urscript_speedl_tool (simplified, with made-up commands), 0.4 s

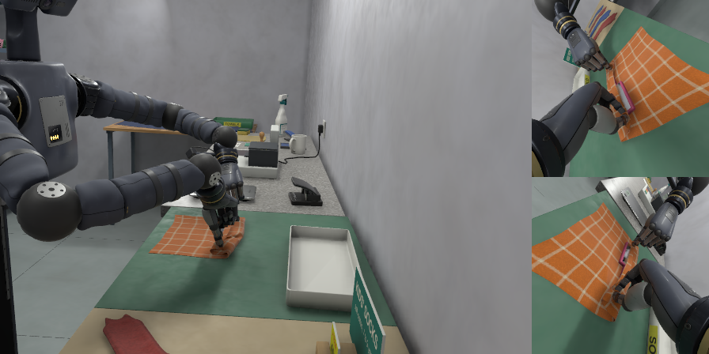R -88 408 1035, 21 98 2, 3 -3 100, 0, tips 14 38 124, 17 53 125, 7 44 66, -10 42 59, -22 40 54. L -83 403 1222, 21 98 -3, 1 3 100, 0, tips 15 -39 123, 16 -55 124, 7 -44 67, -10 -42 59, -22 -41 53. Base. Camera 435, 1 23 97, 100 -5 0

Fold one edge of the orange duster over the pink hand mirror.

right: speedl(in_tool([0.003, -0.007, 0.000, 0.00, 0.00, 0.00]), a=5)
right: rq_move(206)
right: set_thumb([-0.001, -0.050, 0.003])
right: set_index([-0.005, 0.052, 0.003])
right: set_middle([0.000, -0.001, 0.011])
right: set_ring([0.000, -0.005, 0.017])
right: set_little([-0.001, 0.000, 0.007])
left: speedl(in_tool([0.003, 0.006, -0.003, 0.00, 0.00, 0.00]), a=5)
left: rq_move(206)
left: set_thumb([0.000, 0.049, 0.005])
left: set_index([-0.003, -0.047, 0.005])
left: set_middle([0.000, 0.005, 0.015])
left: set_ring([0.000, 0.000, 0.012])
left: set_little([0.002, 0.003, 0.013])
set_base([0.000, 0.000, 0.000])
